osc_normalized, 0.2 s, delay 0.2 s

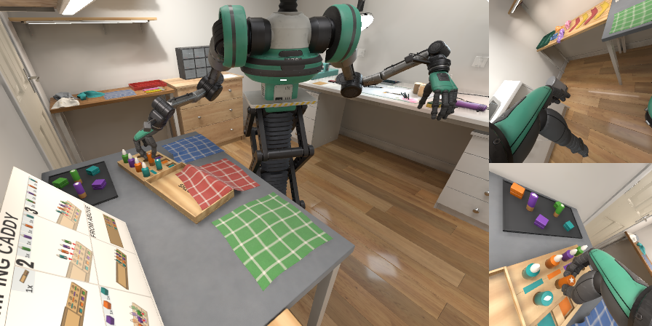R 85 -568 68, -5 3 -100, -30 -95 -1, 14, tips 15 30 124, 23 58 125, 6 60 125, -10 43 56, -22 42 51. L 240 503 221, 0 0 -100, -94 34 0, 96, tips 15 12 123, 21 -106 124, 4 -106 125, -13 -107 122, -28 -104 102. Base. Camera 940 -320 512, -84 14 -52, 18 98 -2

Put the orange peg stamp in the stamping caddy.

[0.000, 0.000, 0.000, 0.000, 0.000, 0.000, 0.99, 0.000, 0.000, 0.000, 0.000, 0.000, 0.000, 0.000, 0.000, 0.000, 0.000, 0.000, 0.000, 0.000, 0.000, 0.000, 0.000, 0.000, 0.000, 0.000, 0.000, 0.000, -1.00, 0.000, 0.000, 0.000, 0.000, 0.000, 0.000, 0.000, 0.000, 0.000, 0.000, 0.000, 0.000, 0.000, 0.000, 0.000, 0.000, 0.000, 0.000]
